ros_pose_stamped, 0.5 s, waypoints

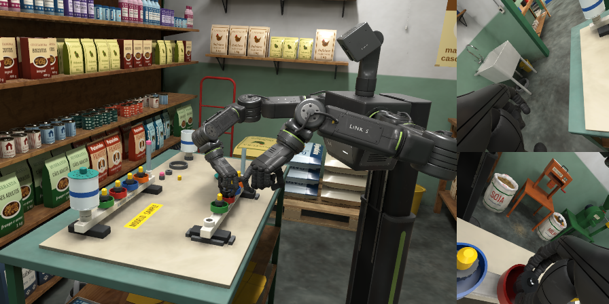R 512 1 103, 1 -1 -100, -65 76 -1, 25, tips 13 17 105, 20 55 105, 5 54 105, -9 34 55, -18 33 50. L 531 407 264, 0 -1 -100, -98 -20 1, 28, tips 13 -11 90, 13 -68 92, 5 -37 62, -9 -34 55, -18 -33 50. Base. Camera 814 1207 598, -23 -93 -28, -97 23 5
right_pose: {position: {x: 0.5122, y: 0.0013, z: 0.1029}, orientation: {x: -0.344, y: 0.939, z: -0.005, w: 0.001}}
right_gripper: {position: 0.0249}
right_thumb: {thumb_x: 0.0127, thumb_y: 0.0170, thumb_z: 0.1047}
right_index: {index_x: 0.0198, index_y: 0.0546, index_z: 0.1052}
right_middle: {middle_x: 0.0050, middle_y: 0.0545, middle_z: 0.1051}
right_ring: {ring_x: -0.0086, ring_y: 0.0341, ring_z: 0.0554}
right_little: {little_x: -0.0180, little_y: 0.0329, little_z: 0.0499}
left_pose: {position: {x: 0.5312, y: 0.4069, z: 0.2636}, orientation: {x: 0.773, y: -0.634, z: 0.000, w: 0.004}}
left_gripper: {position: 0.0281}
left_thumb: {thumb_x: 0.0128, thumb_y: -0.0113, thumb_z: 0.0903}
left_index: {index_x: 0.0133, index_y: -0.0675, index_z: 0.0918}
left_middle: {middle_x: 0.0052, middle_y: -0.0367, middle_z: 0.0619}
left_ring: {ring_x: -0.0086, ring_y: -0.0341, ring_z: 0.0551}
left_little: {little_x: -0.0179, little_y: -0.0328, little_z: 0.0499}
base: {forward: 0.0000, left: 0.0000, turn_left: 0.000}

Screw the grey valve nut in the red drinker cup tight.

right_pose: {position: {x: 0.5136, y: 0.0020, z: 0.1027}, orientation: {x: 0.180, y: 0.984, z: -0.006, w: 0.003}}
right_gripper: {position: 0.0061}
right_thumb: {thumb_x: 0.0136, thumb_y: 0.0327, thumb_z: 0.1017}
right_index: {index_x: 0.0192, index_y: 0.0473, index_z: 0.1035}
right_middle: {middle_x: 0.0051, middle_y: 0.0467, middle_z: 0.1031}
right_ring: {ring_x: -0.0086, ring_y: 0.0340, ring_z: 0.0534}
right_little: {little_x: -0.0180, little_y: 0.0329, little_z: 0.0479}
left_pose: {position: {x: 0.5310, y: 0.4061, z: 0.2641}, orientation: {x: 0.773, y: -0.634, z: 0.000, w: 0.003}}
left_gripper: {position: 0.0287}
left_thumb: {thumb_x: 0.0122, thumb_y: -0.0113, thumb_z: 0.0902}
left_index: {index_x: 0.0133, index_y: -0.0676, index_z: 0.0919}
left_middle: {middle_x: 0.0052, middle_y: -0.0367, middle_z: 0.0620}
left_ring: {ring_x: -0.0087, ring_y: -0.0342, ring_z: 0.0547}
left_little: {little_x: -0.0176, little_y: -0.0328, little_z: 0.0492}
